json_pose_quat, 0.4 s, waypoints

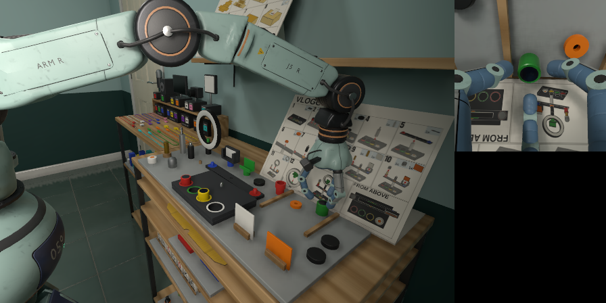R 673 -94 882, 5 2 -100, 18 98 3, 44, tips 0 -30 146, 26 15 146, -26 15 146. Base. Camera 281 -512 1195, 30 89 -35, 95 -32 1
{"arm": {"position": [0.673, -0.094, 0.882], "rotation": [0.022, 0.088, 0.996, 0.012], "gripper": 0.044, "thumb": [0.000, -0.030, 0.146], "index": [0.026, 0.015, 0.146], "middle": [-0.026, 0.015, 0.146]}, "base": [0.000, 0.000, 0.000]}

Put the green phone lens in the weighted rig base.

{"arm": {"position": [0.674, -0.094, 0.863], "rotation": [0.000, 0.089, 0.996, -0.001], "gripper": 0.033, "thumb": [0.000, -0.023, 0.146], "index": [0.020, 0.011, 0.146], "middle": [-0.021, 0.012, 0.146]}}
